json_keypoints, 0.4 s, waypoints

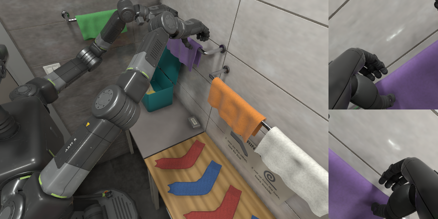R 685 123 1385, 47 12 -87, 85 21 49, 38, tips 15 20 125, 21 73 126, 4 73 126, -12 73 121, -28 75 109. L 676 306 1378, 61 -6 -79, -79 8 -61, 40, tips 15 -19 124, 21 -74 126, 4 -74 125, -12 -74 122, -28 -77 109. Base. Camera 250 -476 1755, 30 61 -73, 90 -44 0
{"right": {"points": [628.3, 107.7, 1489.7, 660.4, 116.4, 1370.8, 709.4, 128.8, 1399.0], "thumb": [15.3, 20.3, 124.7], "index": [20.9, 73.1, 125.6], "middle": [3.8, 73.2, 125.7], "ring": [-12.4, 73.3, 121.3], "little": [-28.0, 74.9, 109.3]}, "left": {"points": [602.9, 312.9, 1473.2, 652.7, 308.3, 1360.0, 699.7, 303.4, 1396.8], "thumb": [15.1, -19.2, 124.5], "index": [21.1, -74.0, 125.6], "middle": [3.9, -74.1, 125.4], "ring": [-12.3, -74.5, 121.7], "little": [-27.9, -76.9, 109.0]}, "base": [0.0, 0.0, 0.000]}

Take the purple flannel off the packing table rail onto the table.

{"right": {"points": [626.9, 108.8, 1483.9, 662.2, 117.4, 1366.9, 704.5, 128.2, 1391.1], "thumb": [15.4, 26.4, 123.9], "index": [20.8, 69.2, 125.2], "middle": [3.8, 70.8, 125.1], "ring": [-12.4, 66.3, 121.4], "little": [-27.1, 67.9, 109.4]}, "left": {"points": [605.0, 313.3, 1470.3, 657.5, 307.5, 1359.5, 698.6, 303.5, 1391.4], "thumb": [15.2, -25.0, 124.2], "index": [21.1, -69.6, 125.3], "middle": [3.9, -71.1, 125.4], "ring": [-12.3, -67.5, 121.7], "little": [-28.0, -69.6, 109.0]}, "base": [0.4, 0.0, 0.000]}
